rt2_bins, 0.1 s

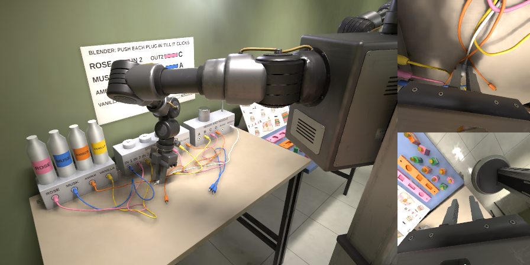R 374 -170 248, 0 0 -100, -100 -2 0, 26. L 357 539 17, -16 23 -96, -81 -59 -1, 12. Camera -393 519 590, 88 -16 -45, -19 -98 -2

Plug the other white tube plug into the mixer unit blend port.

0 128 128 128 128 128 128 194 128 128 128 128 128 128 254
